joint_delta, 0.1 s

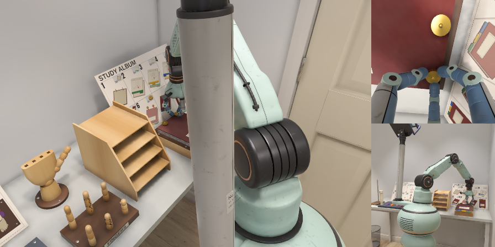R joints 25 46 83 5 44 -16, 508 -247 829, 0 0 -100, 98 -21 0, 21, tips 0 -18 146, 17 7 146, -14 11 146. Torso joints 264. Base. Camera -217 412 1482, 58 -57 -59, -69 -72 1

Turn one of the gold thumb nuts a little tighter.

R500498501500502503504t500497500i502502500m496501500
